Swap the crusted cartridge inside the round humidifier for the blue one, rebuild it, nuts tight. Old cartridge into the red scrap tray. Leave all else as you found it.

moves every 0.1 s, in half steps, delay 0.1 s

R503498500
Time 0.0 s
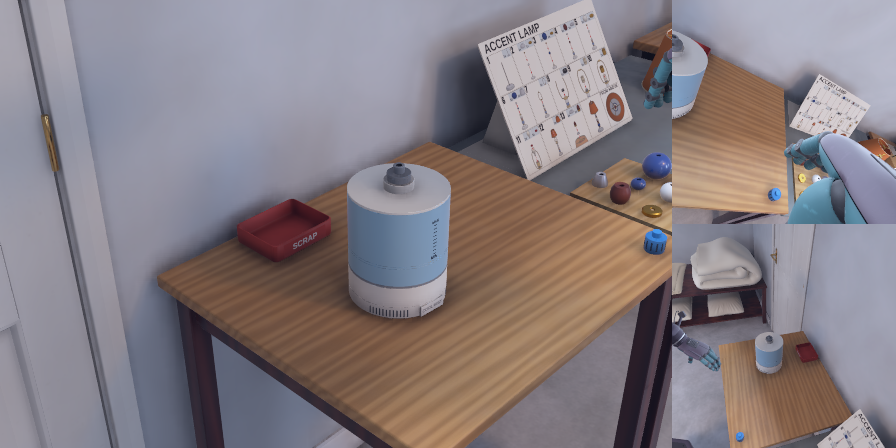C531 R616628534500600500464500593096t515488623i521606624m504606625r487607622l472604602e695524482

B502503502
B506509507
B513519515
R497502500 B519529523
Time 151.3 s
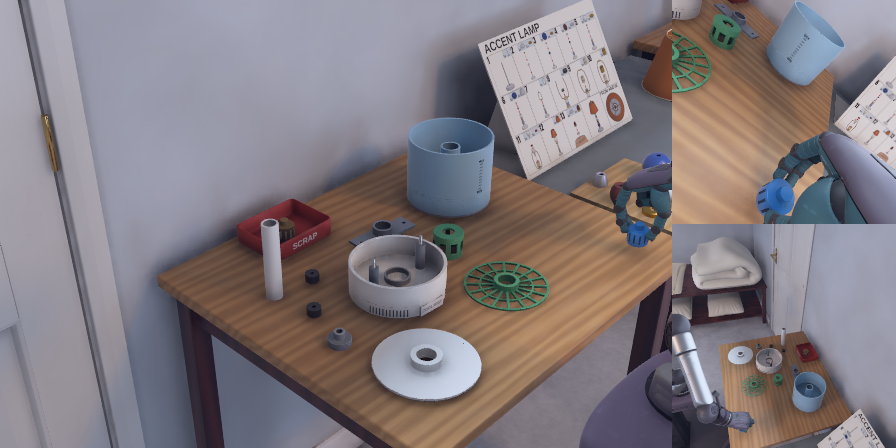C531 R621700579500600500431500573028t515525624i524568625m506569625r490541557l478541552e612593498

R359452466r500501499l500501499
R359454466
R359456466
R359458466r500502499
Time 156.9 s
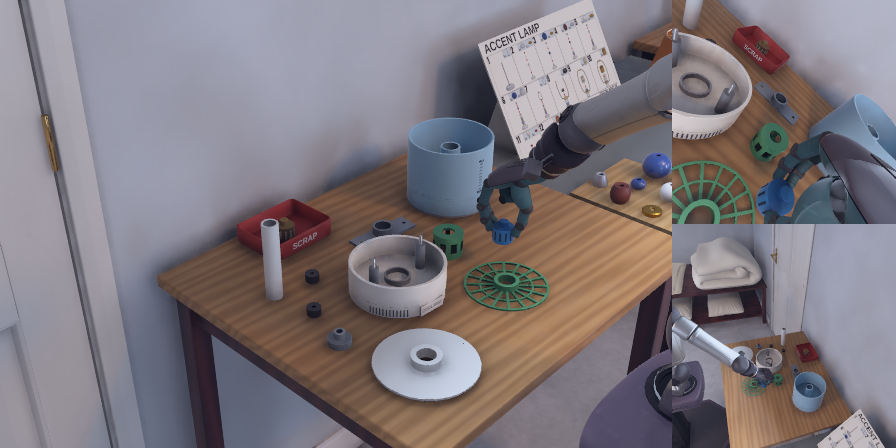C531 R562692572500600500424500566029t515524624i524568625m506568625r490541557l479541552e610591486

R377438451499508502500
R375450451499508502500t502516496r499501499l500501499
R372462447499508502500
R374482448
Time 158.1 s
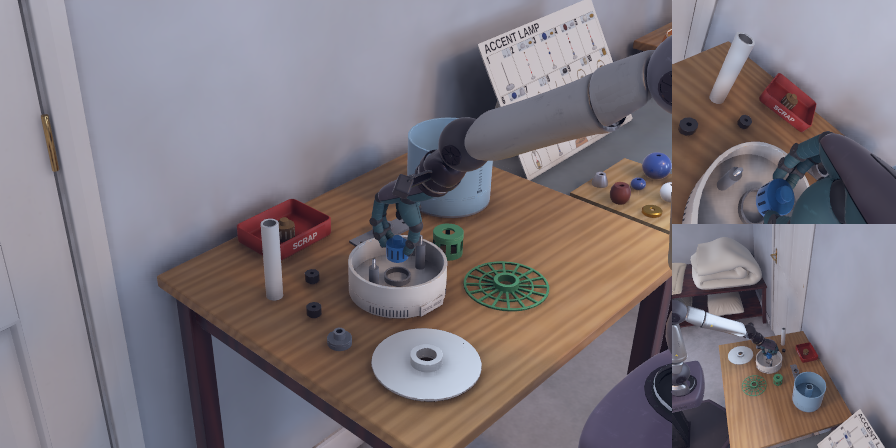C531 R521691556500600500431500572028t515524624i524568625m506568625r490542556l478542551e597593487

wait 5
R504498500
hold
hold
hold
hold
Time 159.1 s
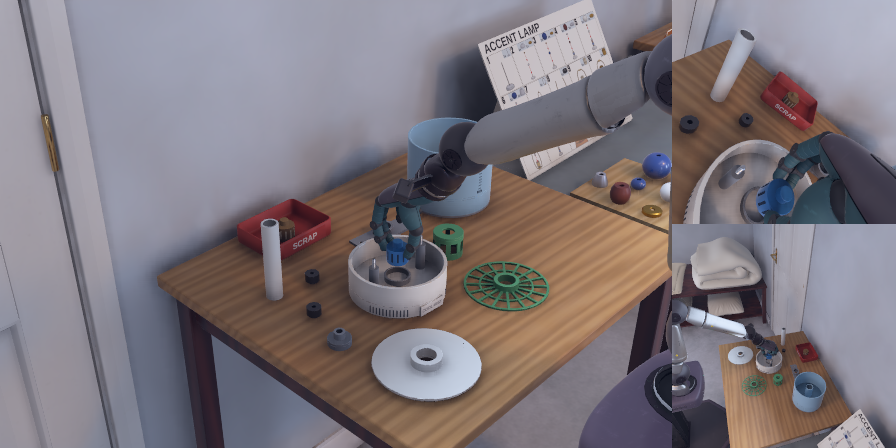C531 R521692556500600500431500572028t515524624i524568625m506568625r490542556l478542551e597593487

hold
R504500500497500501500
R504504500
R504508500
R503512499
R503514499
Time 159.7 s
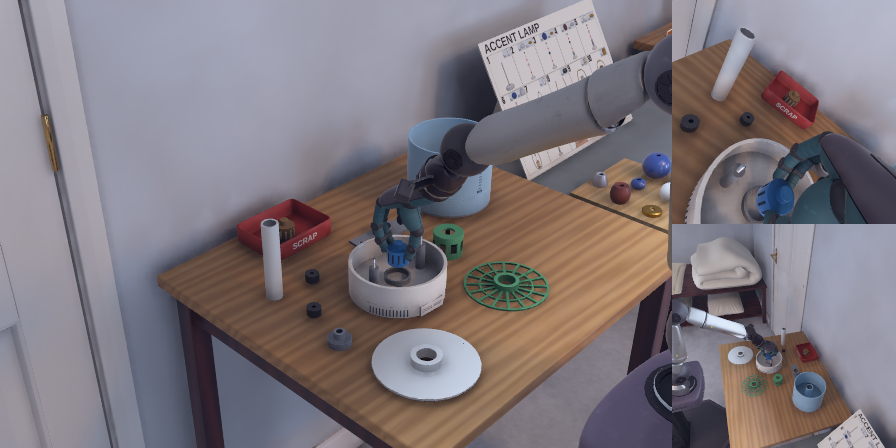C531 R521693556499600499431500572028t515524624i524568625m506568625r490542556l478542551e597593488

R503514499
R503514499
R502514501
R502514501
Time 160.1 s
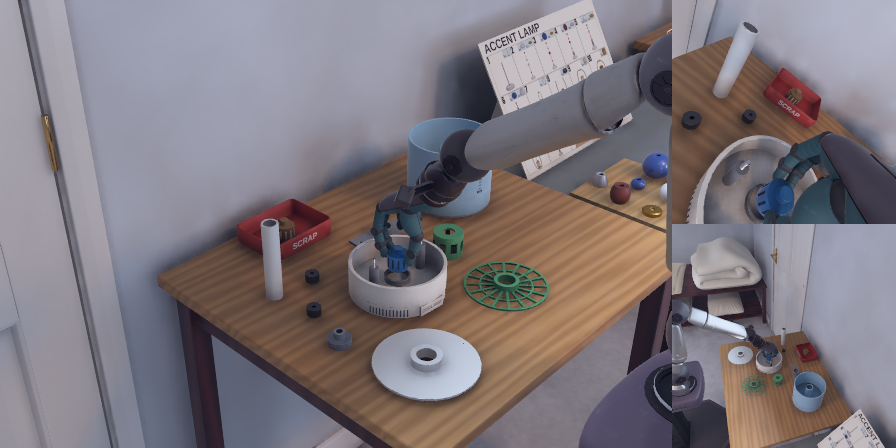C531 R521695556499600499431500572028t515524624i524568625m506568625r490542556l478542551e596594489

R502514501
R503512499
R503512499
R503512499
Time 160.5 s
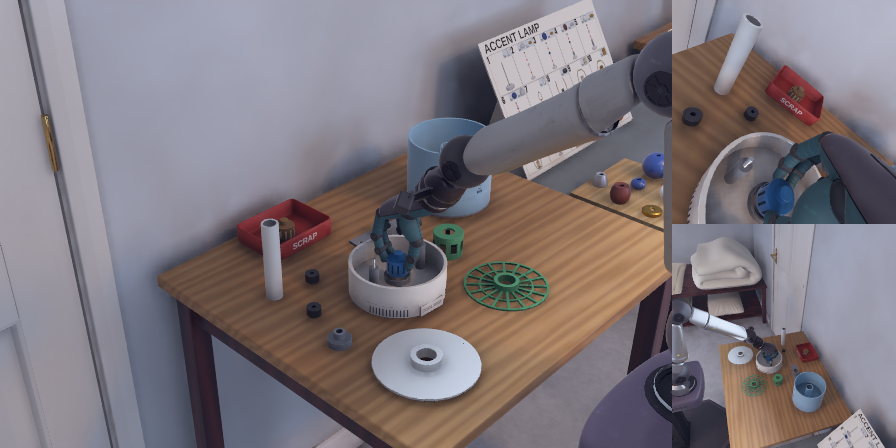C531 R521698556500600499431500572028t515524624i524568625m506568625r490542556l478542551e595594489

R503512499
R503512499
R503512499
R503510499
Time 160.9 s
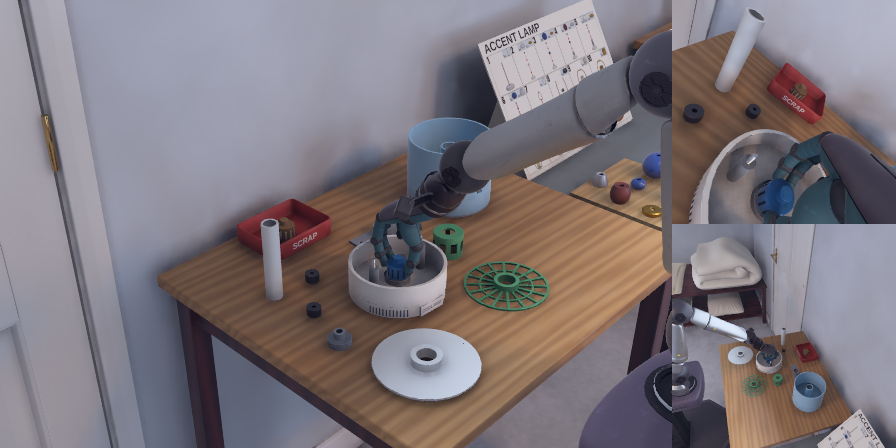C531 R521700556499600499431500572028t515524624i524568625m506568625r490542556l478542551e594595490

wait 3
R503500499
hold
hold
Rt500508498i499495499m500496499
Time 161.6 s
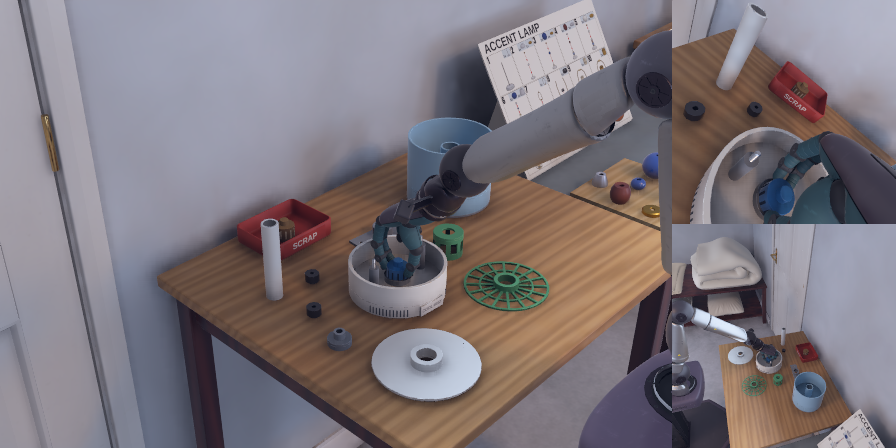C531 R521701556499600499431500572030t515524624i524568625m506569625r490542556l478542551e593595490

Rt500499500i500499500m500499500
Rt500498500i500502500m500502500
Rt500497500i500504500m500504500
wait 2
Ri500502500m500501500r500500503l501498502
R502498501m500501500r500499504l500499502
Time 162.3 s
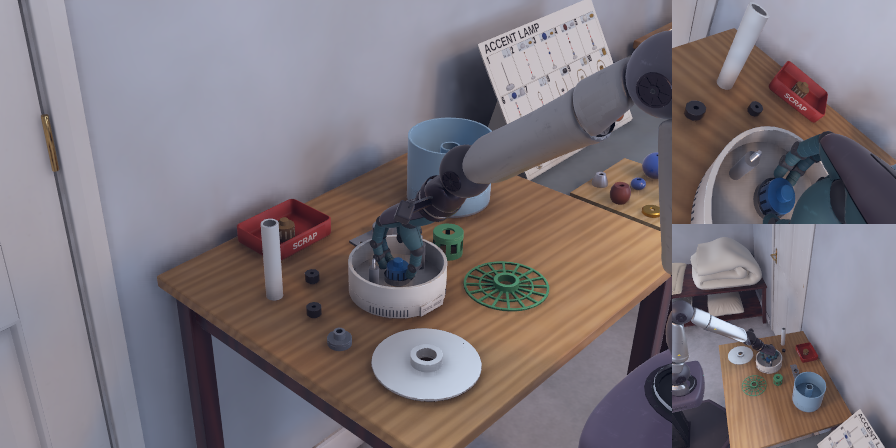C531 R521701556500600499431500572036t515521624i524572625m506573625r490542556l478542551e593595490

R502490501t500496500i500504500m500504500r501497504l500499504
R502474501r500499505l500499503
R510454508t500489501i500511500m500511500l501498504
R521434523i500509500r500501503l501498503
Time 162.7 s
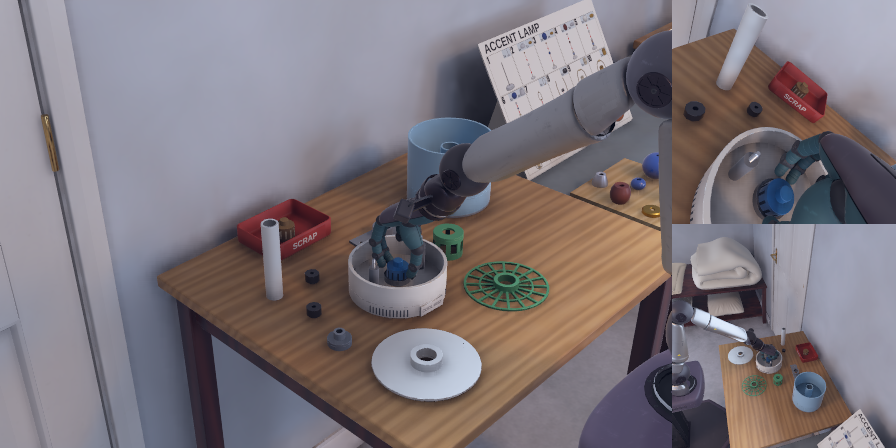C531 R521699556499600499431500572044t515517624i524576625m506577625r490540562l478540555e595594489

R542434548t500493500r500500502l501499504
R565450576r500500502l500500502
R585480597r500500502
R594506606501500498500l500500501
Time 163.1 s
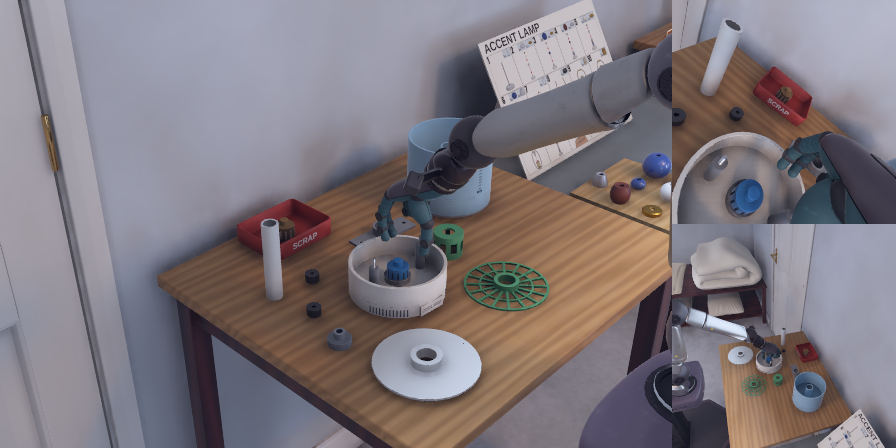C531 R527690563499600499431500572060t515509624i524585625m506585625r490540565l479539559e601593491

R589524602
R579532590
R562534568
R542528546
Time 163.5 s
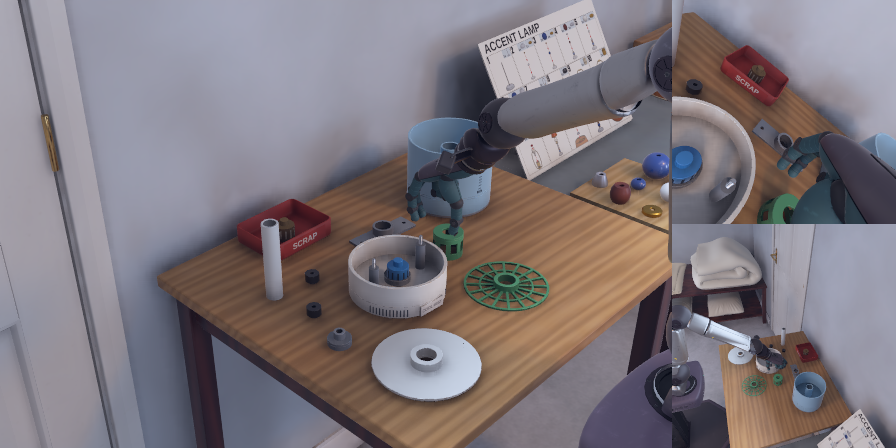C531 R541694579500600499431501572060t515509624i524585625m506585625r490541566l479539560e602595500

R526520527
hold
hold
hold
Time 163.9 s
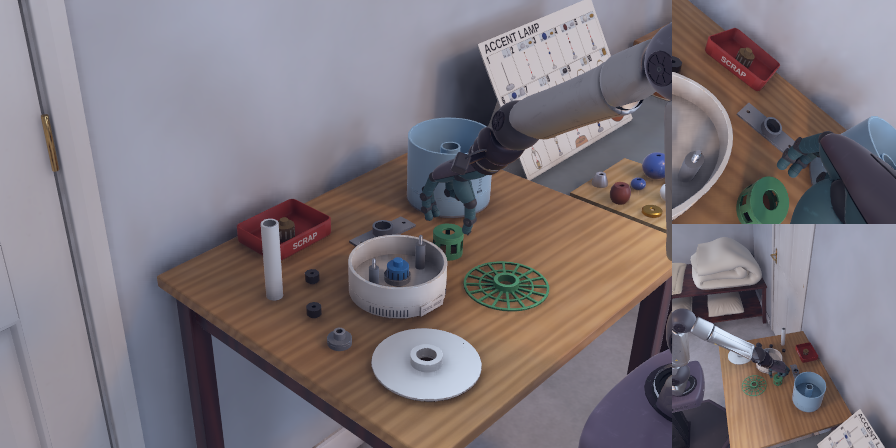C531 R545697584500600499431501572060t515509624i524585625m506585625r490541566l479539560e602596503

hold
R501508498
R499516497t500502500
R499524497t500507500i499497500m500497500r500500499l500500499
R501528498t500505500i500495500m500495500r500499500l501500500
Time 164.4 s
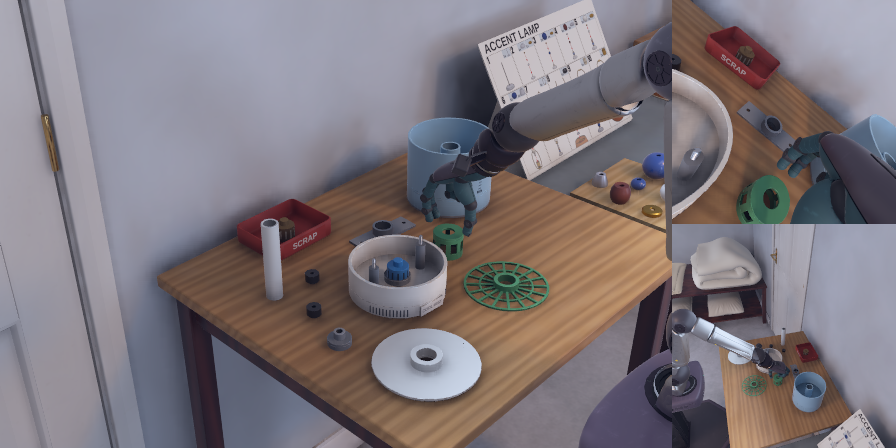C531 R545699584500600499431501572060t515510624i524585625m506585625r490541566l479539560e602596504

R503526499t500505500i500495500
R501520498t500504500i500495500m500495500r500500501
R501512498t500504500i500495500m500495500
Rt500499500i499500500m500499500
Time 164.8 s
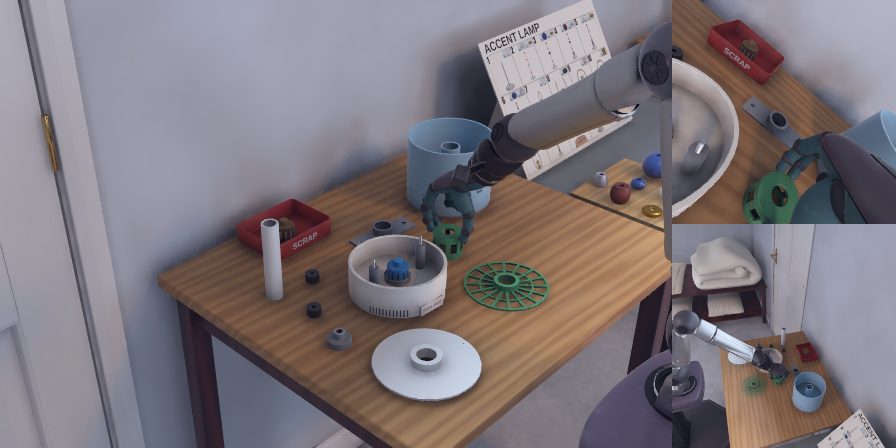C531 R545702584500600500431501572049t515515624i524579625m506579625r490540566l479539560e602597506

Rt501506500i500498500m500498500r500500499l500500499
Rt501513498i500495499m500496499r500500497l500500498
Rt501518497i500492499m500493498l500500497
Ri499492499r500500497
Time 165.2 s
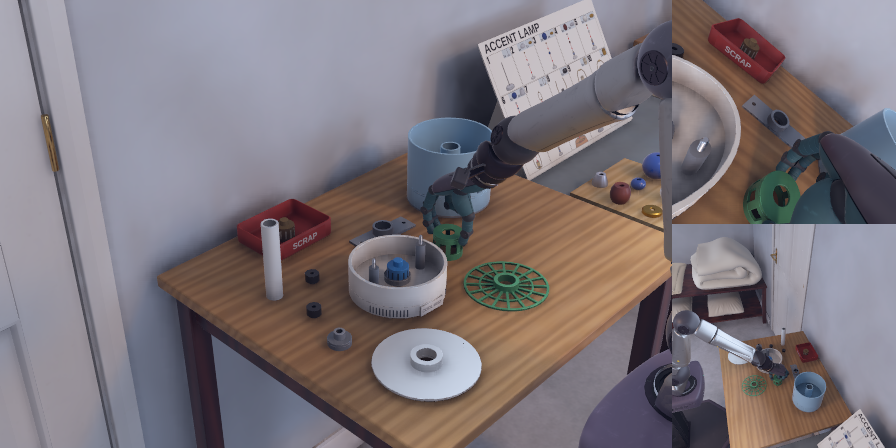C531 R545703584500600500431501572047t515516624i524579625m506578625r490540565l479539559e602597506

Rt501517497i499490499m500491498r500500497l501501497
Rr500500497
R503492499r500500497l501501498
R503476499r500500497l500500498
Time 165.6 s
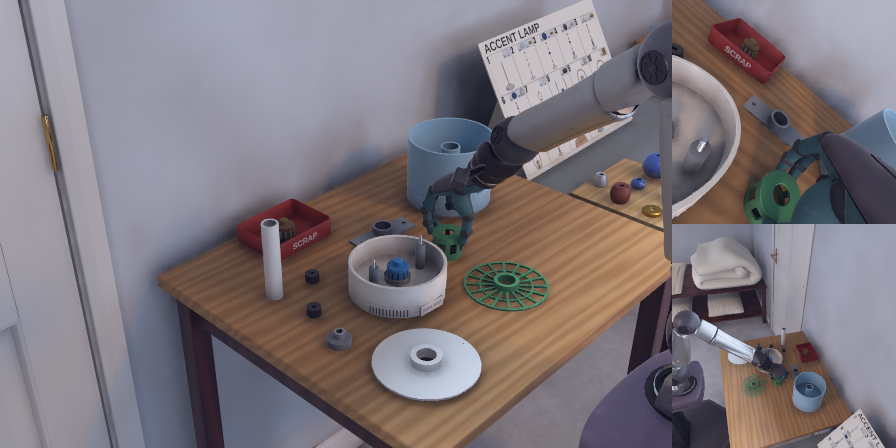C531 R545703584500600499431501572046t515517624i524578625m506578625r490540561l479540555e602597506

R498448495
R490414488r500501497l500500498
R477390470
R462378453
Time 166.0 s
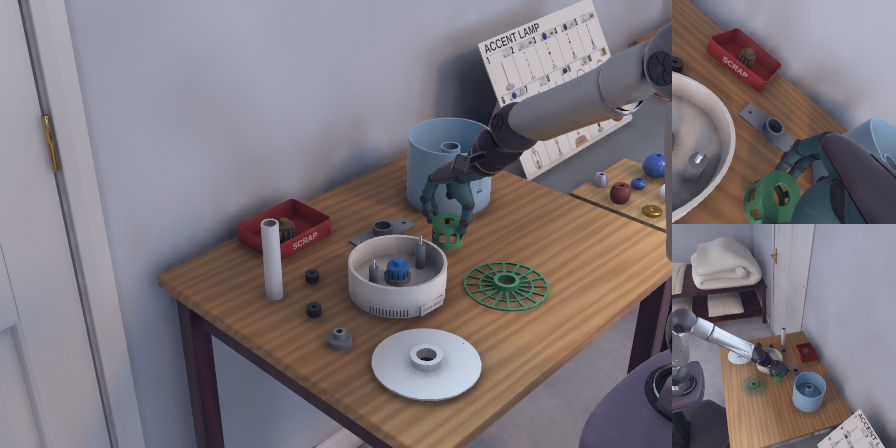C531 R543692582500600500431500572046t515517624i524578625m506578625r491541557l479540552e603595500

R445388430r499501499l500501499
R428410413
R419442399
R414478395r500502499l500501499
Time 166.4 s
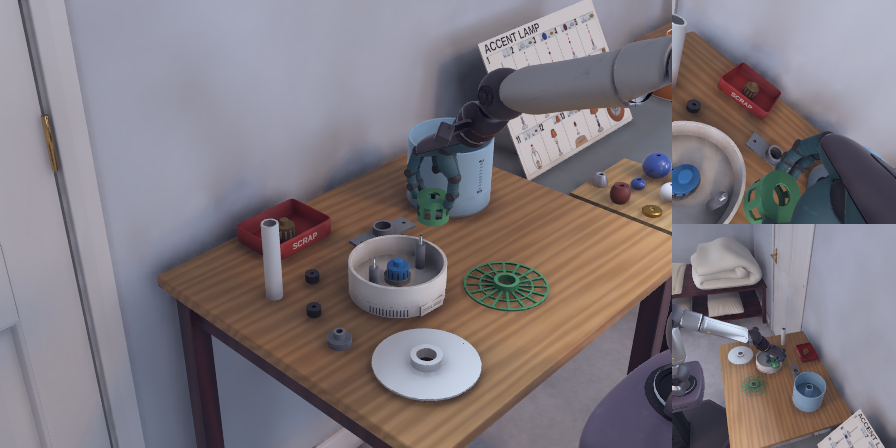C531 R533677570500600500431500572046t515517624i524578625m506578625r490541557l479541551e606592489

R423512404
R439542425
R461552451
R478548473
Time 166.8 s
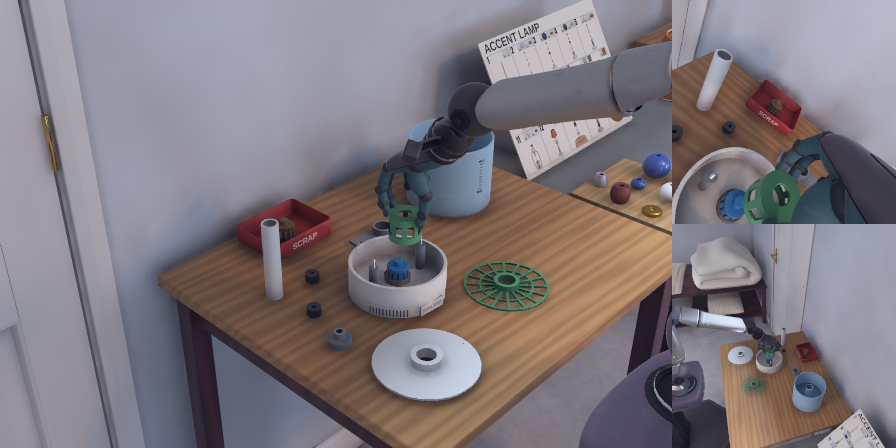C531 R522681557500600500431501572046t515517624i524578625m506578625r490543556l478542551e604592487

R492534486
R498518495
hold
R503502499
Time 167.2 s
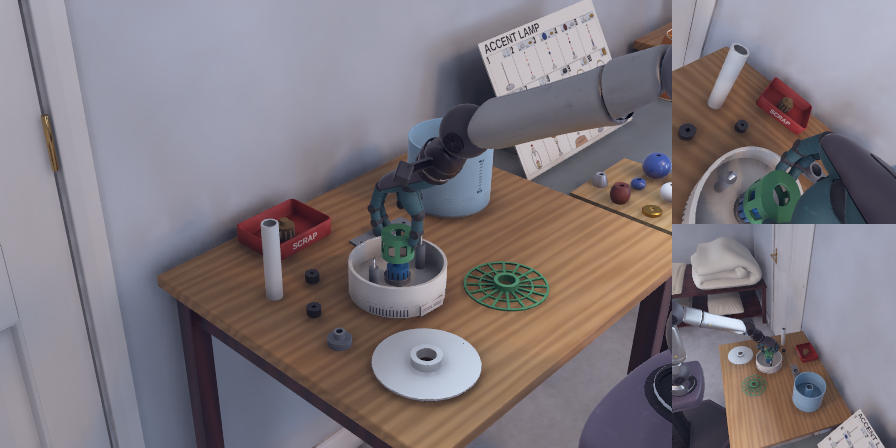C531 R521686555500600500431501572046t515517624i524578625m506578625r490543556l478542551e602592487

hold
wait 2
R504500501497500501500
R503502503497500503500
R503506503
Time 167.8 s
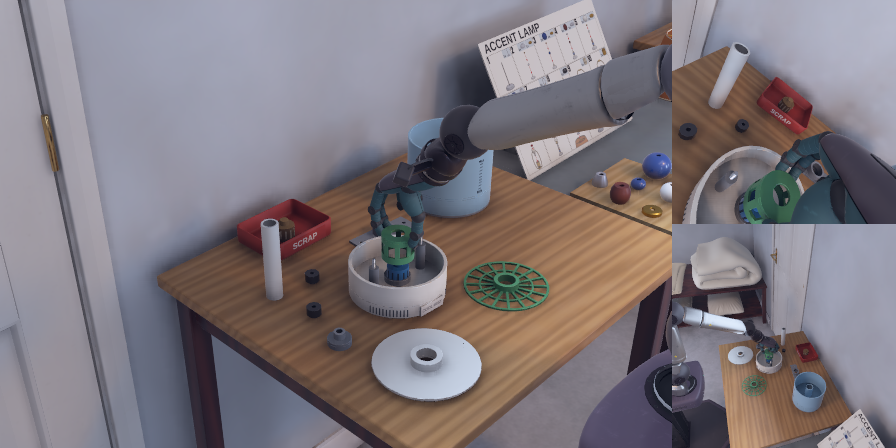C531 R521686555500600499431501572046t515517624i524578625m506578625r490543556l478542551e602592487

R502510501
R503512499
R501514498
R502514501
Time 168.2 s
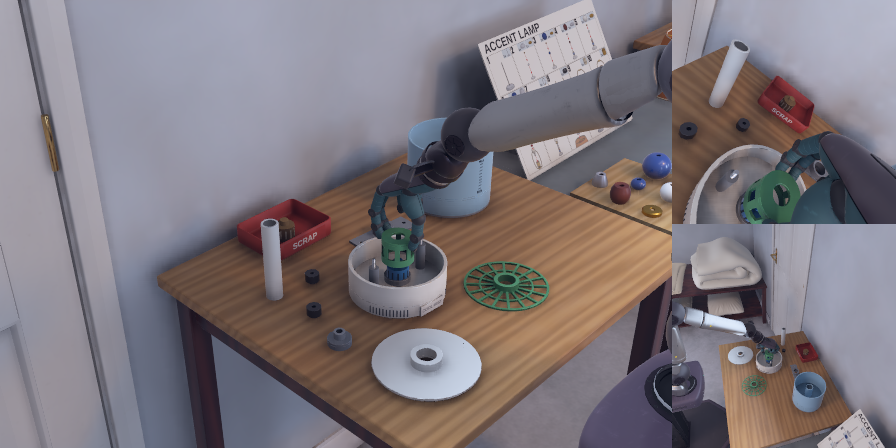C531 R521687556499600498431501572046t515517624i524578625m506578625r490543556l478542551e601593488

R502514501
R503512499
R503512499
R503512499
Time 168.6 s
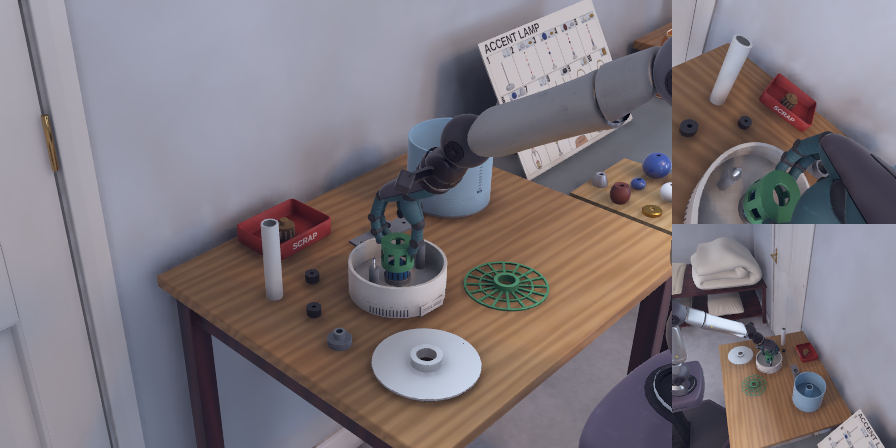C531 R521690556499600498431501572046t515517624i524578625m506578625r490543556l478542551e600593489

R503514499
R503514499
R503514499
R502514501
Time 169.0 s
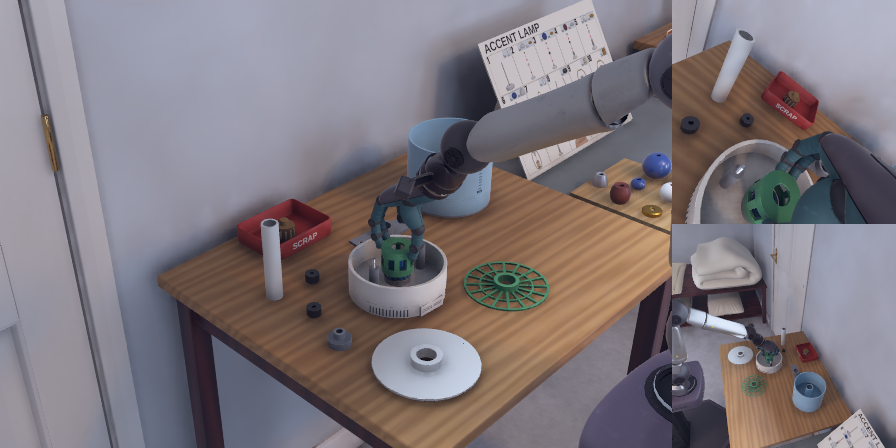C531 R521692556499600498431501572046t515517624i524578625m506578625r490543556l478542551e599593490

R502512501
R502512501
R503512499
R503512499
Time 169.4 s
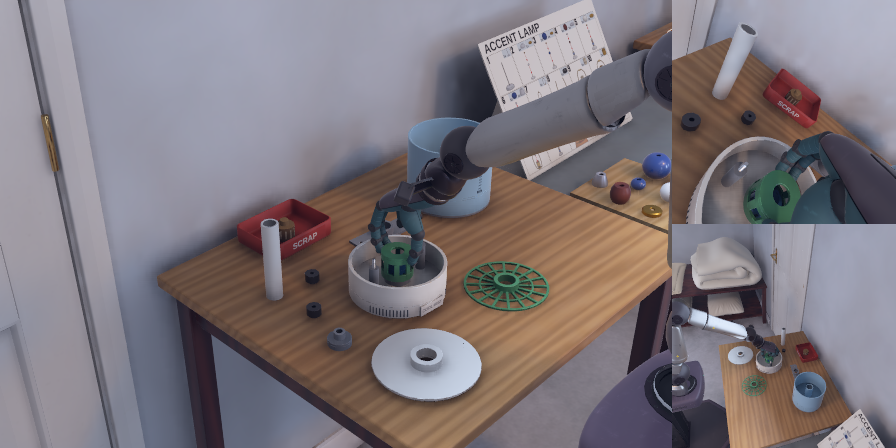C531 R521695556499600498431501572046t515517624i524578625m506578625r490543556l478542551e598594491

R503512499
R503512499
hold
R503506499
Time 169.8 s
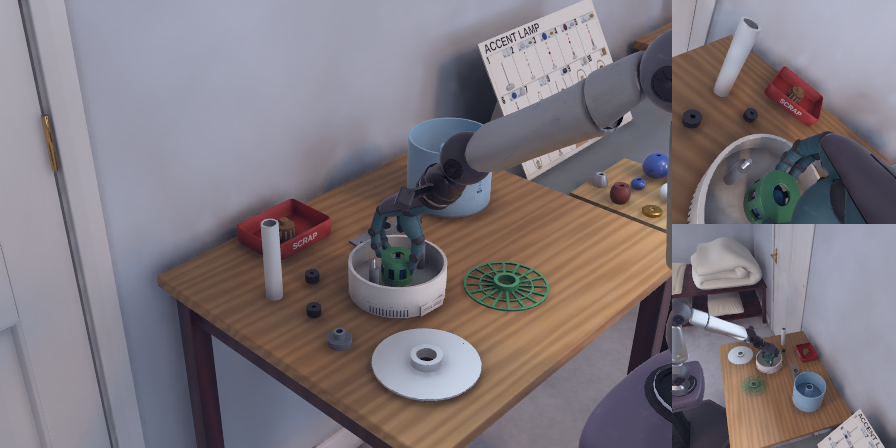C531 R521697556499600498431501572046t515517624i524578625m506578625r490543556l478542551e597594491

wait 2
Rt501513498i499493499m500494499
Rt500504500i500497500m500498500
Rt500499500i500501500m500501500
Rt500497500i500503500m500503500
Rt500497500i500503500m500503500
Rt500498500
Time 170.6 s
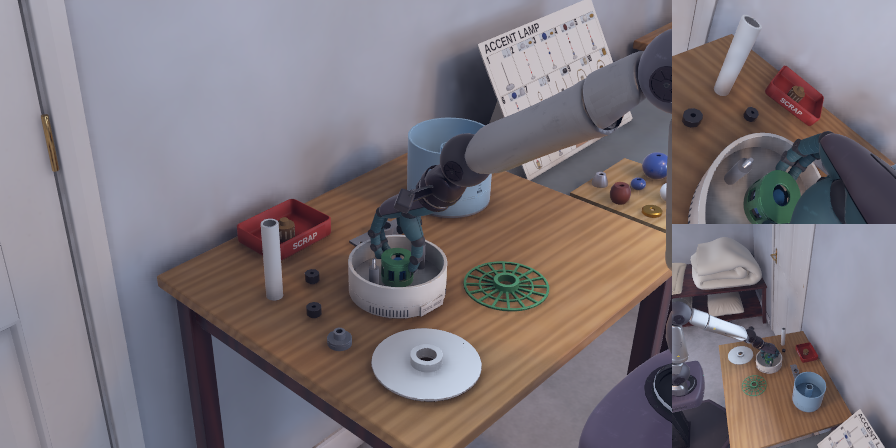C531 R521697556499600498431501572050t515515624i524580625m506580625r490543556l478542551e597594491

R502494501t500495500i500503500m500503500r500499502l500499501
R502482501m500503500r500498504l500499503
R500464504t500501500i499500500m501500500r500497510l501498509
R499444521t500508500i499496500m500496500r500498508l501498507
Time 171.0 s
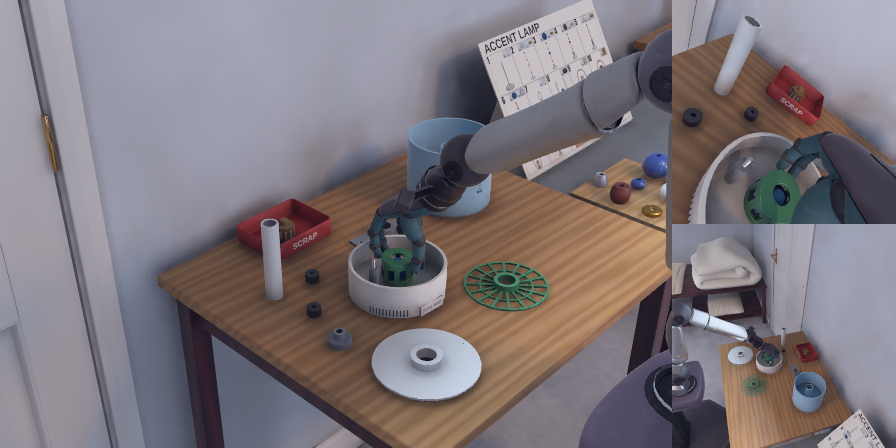C531 R521696556499600498431501572058t515510624i524583625m506583625r490541559l478540553e598594491

R498432544t500505500i500495500l501499505
R496444584501500498500t500503500i500498500m500498500
R494466617t501509499i500495499m500495499r500501499l500501499e465518553
R489496641503500499500t500503500i500498500m500498500r500501500l500501500
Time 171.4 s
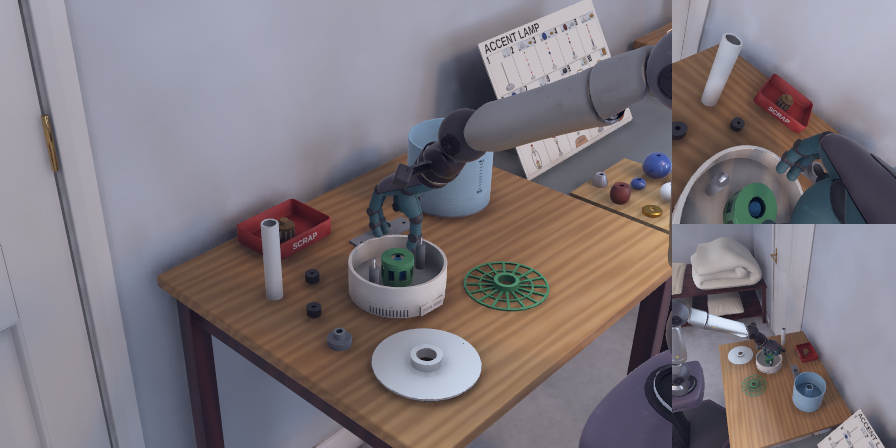C531 R520687564500600498431501572048t515516624i524579625m506580625r490540566l479539559e597594494

R488520650t500498500i500499500r500500501l500500501
R490540646
R491554636i500501500m500501500
R495562609
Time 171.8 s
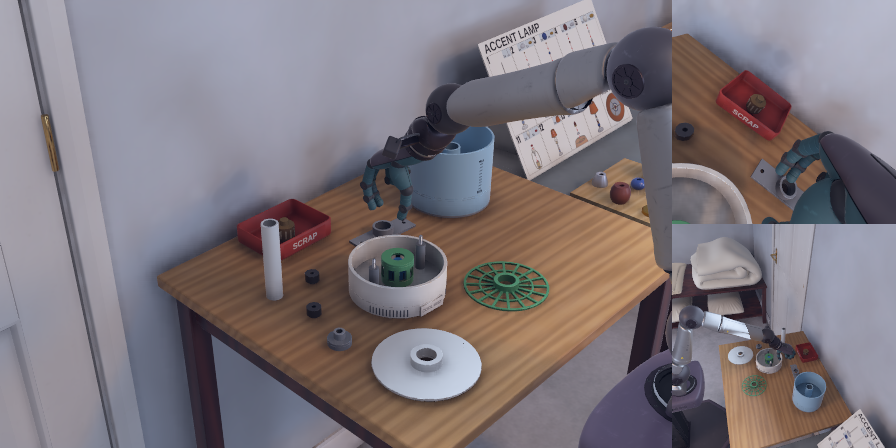C531 R518690586500600499431501572046t515516624i524577625m506577625r490540566l479539560e589601509

R497566582
R499556547
R502544524
R502526507
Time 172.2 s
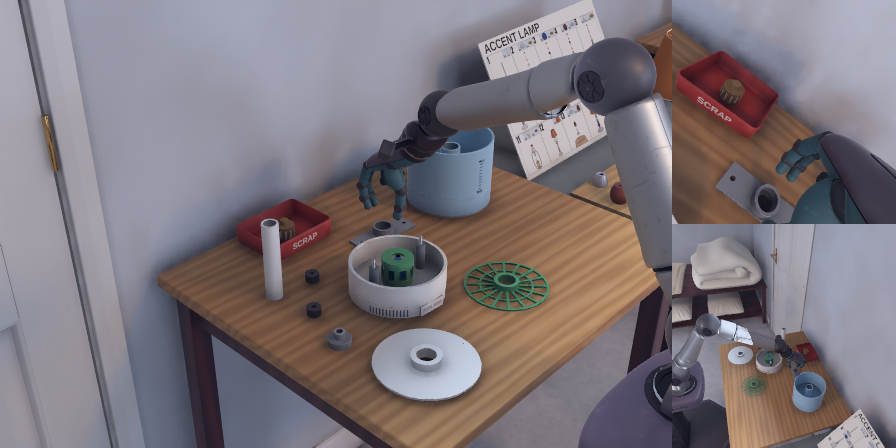C531 R517700599500600499431501572047t515516624i524578625m506578625r490540566l479539560e585608519

hold
hold
hold
hold
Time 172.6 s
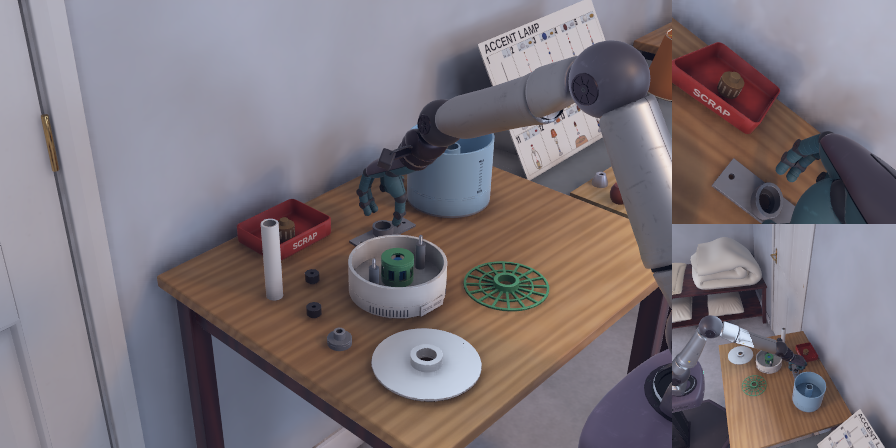C531 R517703600500600499431500572047t515516624i524578625m506578625r490540566l479539560e585608520

R501506498
R500516500t500501500
R501524498503500499500t500507500i500497500m500497500r500500499l500500499
R500528500t500505500i500496500m500496500
R501524498t500505500i500495500m500495500
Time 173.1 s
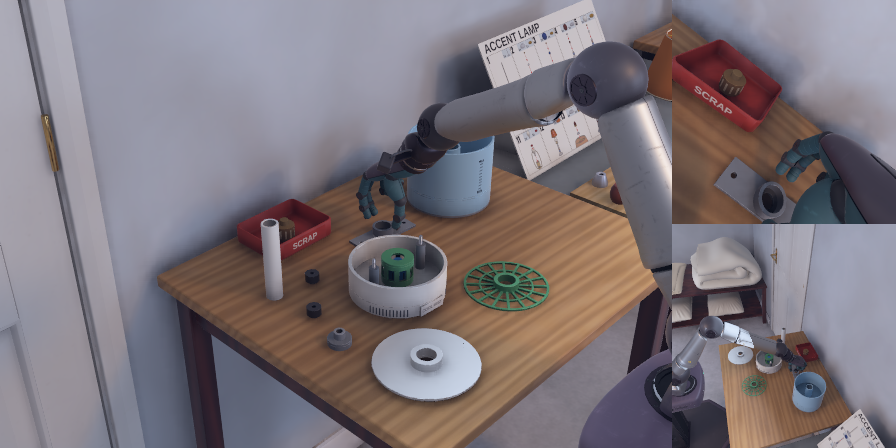C531 R517705600500600500431500572042t515519624i524577625m506577625r490540566l479539559e584609521

R503520499t500504500i500495500m500496500
R503512499i500495500m500496500r500500501l500500501
Rt500504500i500495500m500496500
Rt500499500i500501500m500495500
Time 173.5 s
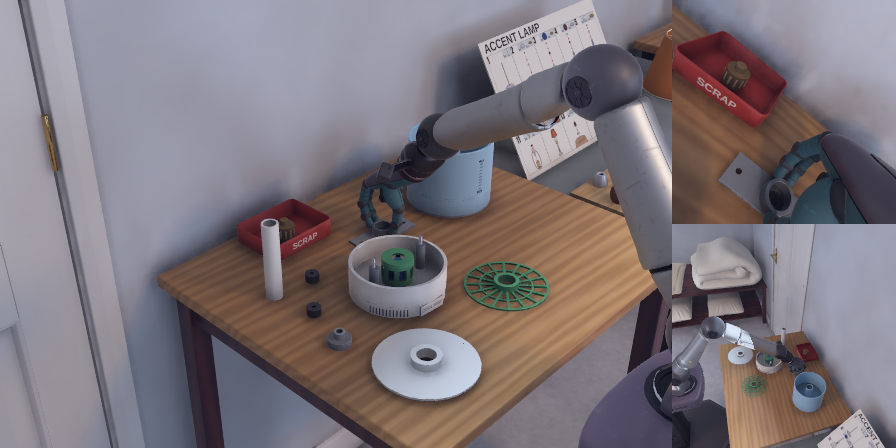C531 R517708600500600500431500572034t515523624i524571625m506572625r490540566l478539560e584610522

Rt500507498i500497499m500498499r500500499l501500499
Rt501516496i499493498m500495498r500500497l501500497
Rt502520495i499491498m500494497
Rt501514497i499493499m500495499r500500497l501500497
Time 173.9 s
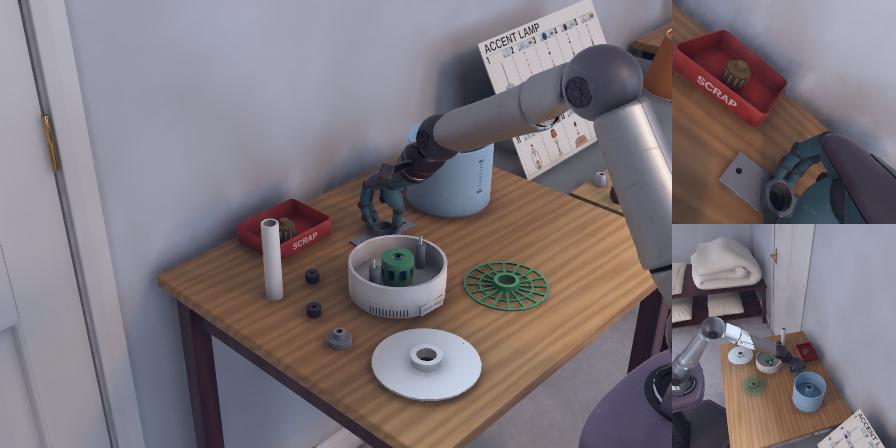C531 R517708600500600500431500572031t515524624i524570625m506570625r490540564l479539558e584610522

Rt501514497m500494499r500500497l501500497
R502492501r500500497
R502478501m500494498r500500497l500500498
R502452490r500500497l500500498
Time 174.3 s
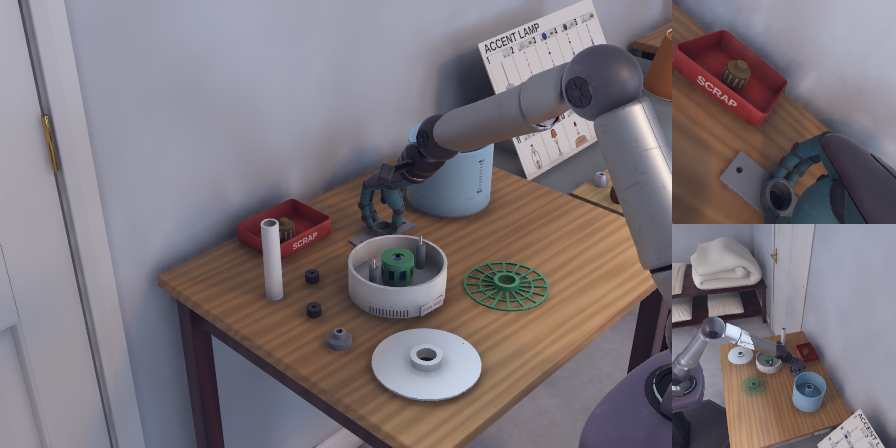C531 R517708600500600500431500572031t515524624i524571625m506571625r490540561l479539555e584610522

R504418474
R505398446r500501498l500501498
R509396416499498502500
R510406390
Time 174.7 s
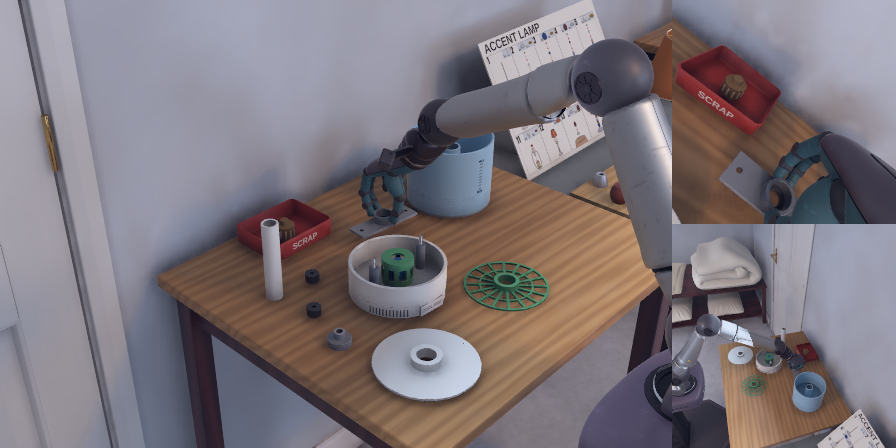C531 R518697595500600500431500572031t515524624i524571625m506570625r491540558l479540552e588603513

R512422372r499501499l500501499
R513438364498498499500t502516496i499491498m500493498
R515454360t502518496i499490498m500492498l500501499
R514470368t502520494i499489497m500491497r500501499
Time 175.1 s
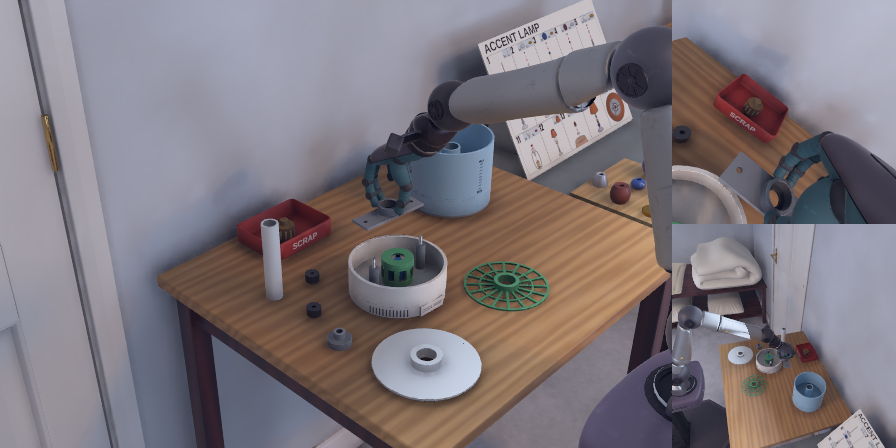C531 R519684576500600500430499572031t515524624i524570625m506570625r490541557l478541551e596595496

R512488385
R510502412500498500500r500501499
R507514443r500501499
R504516467
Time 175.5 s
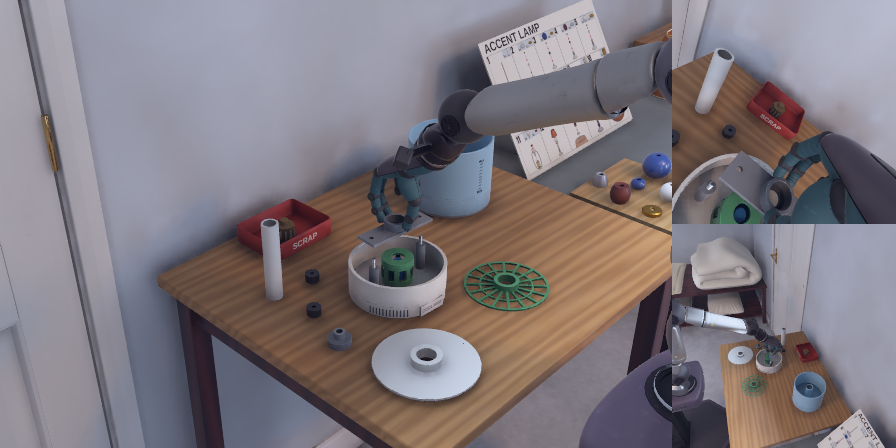C531 R521682558500600500430500571030t515525624i524570625m506570625r490542556l478541551e602592487

hold
hold
R503500499498500499500
hold
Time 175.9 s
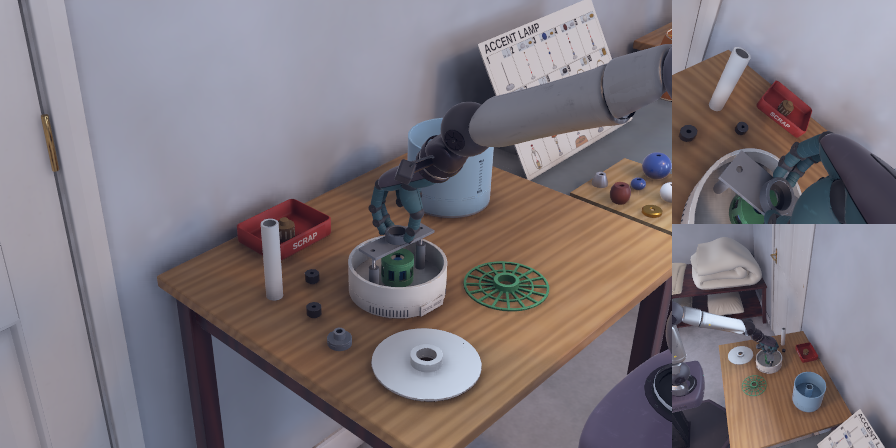C531 R521684555500600500430500571030t515525624i524570625m506570625r490543556l478541551e602592487

hold
hold
R503498499502500501500
R503500499504498501500
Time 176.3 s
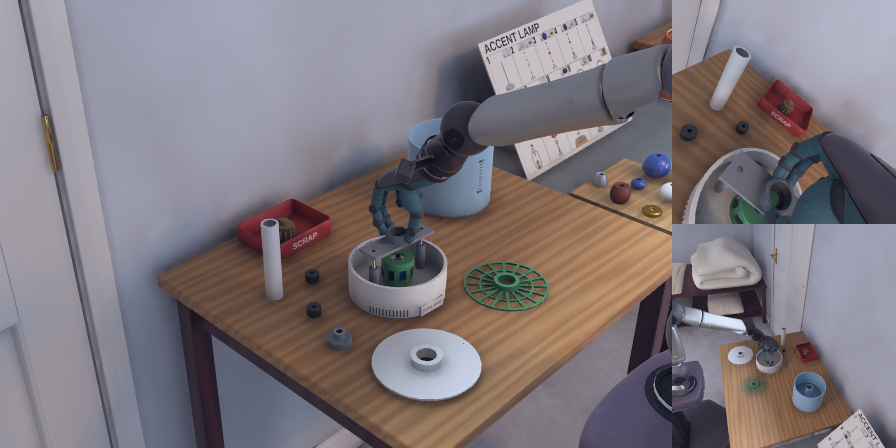C531 R521684555500600499430501571030t515525624i524570625m506570625r490543556l478541551e602592487

R504500500506498502500
R504504500506498502500
R504506500
R503508499
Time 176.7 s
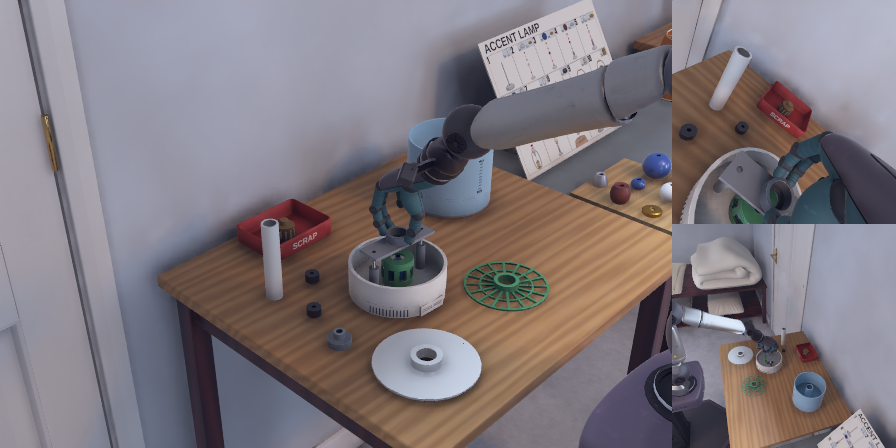C531 R521685555499600502429498570030t515525624i524570625m506570625r490543556l478541551e603592486

R503510499
R503512499
R503514499
R502514501
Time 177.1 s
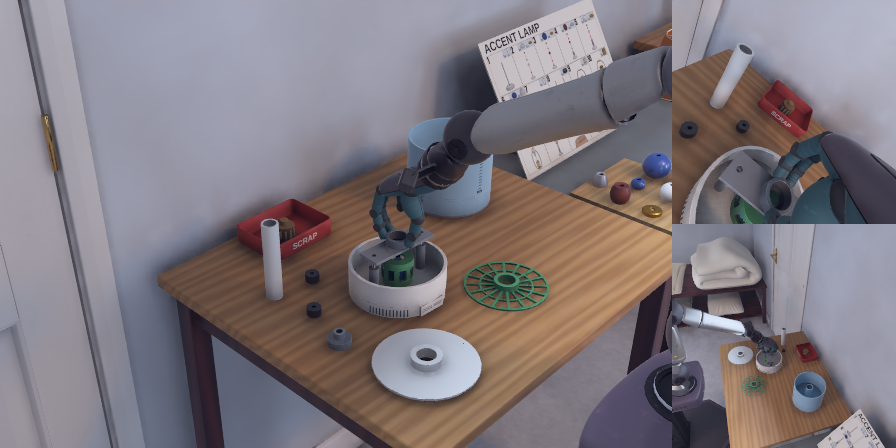C531 R521687555499600503429498570030t515525624i524570625m506570625r490543556l478541551e602592487

R502514501
R502512501
R503512499
R503512499
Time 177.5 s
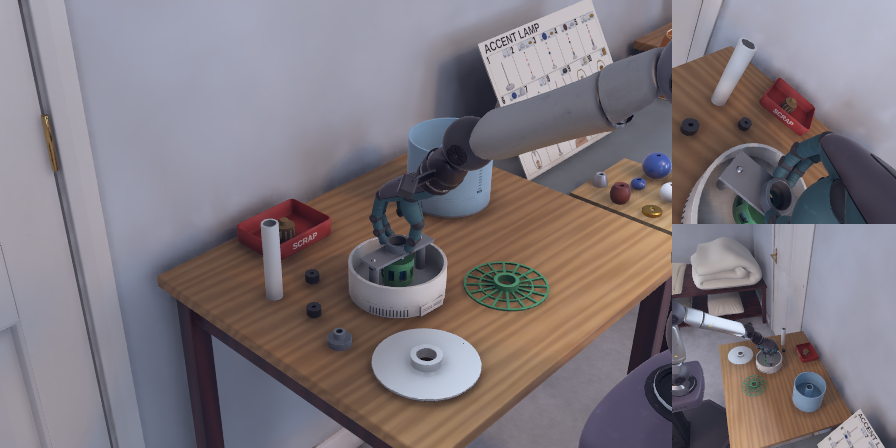C531 R521689556499600503429498570030t515525624i524570625m506570625r490543556l478541551e601593487

R503512499
hold
hold
hold
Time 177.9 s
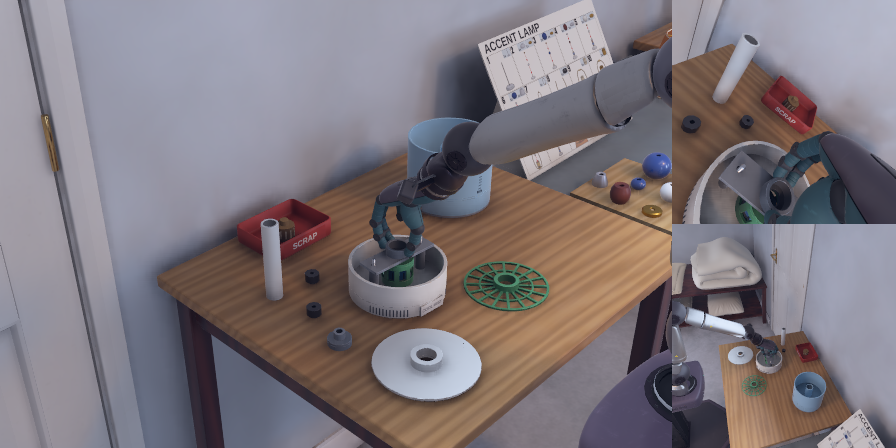C531 R521691555499600503429498570030t515525624i524570625m506570625r490543556l478541551e600593488

Rt502515497i498492498m500493498
Rt501505499i499497499m500498499
Rt500499500i500501500m500501500
Rt500497500i501503500m500503500
Rt500497500i500503500m500503500
